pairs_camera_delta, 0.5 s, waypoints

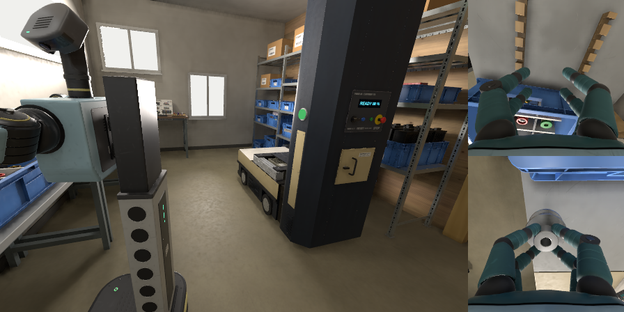R -913 -79 1079, -4 95 30, -95 6 -31, 14, tips 19 -15 130, 19 16 131, -19 14 130, -19 -15 130. L -861 127 259, -3 95 30, -87 12 -47, 47, tips 19 32 131, 19 -32 131, -19 -31 131, -19 32 130. Base. Camera 1220, 3 -95 -30

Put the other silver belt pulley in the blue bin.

R: position x=+23 y=-61 z=-103 rotation rx=+0.1 ry=+0.1 rz=-0.3 grip=-14 thumb thumb_x=+0 thumb_y=+11 thumb_z=-5 index index_x=+0 index_y=-18 index_z=-8 middle middle_x=+0 middle_y=-17 middle_z=-7 ring ring_x=+0 ring_y=+16 ring_z=-7 | L: position x=+0 y=+1 z=-1 | base forward=+0 left=+0 turn_left=+0.0
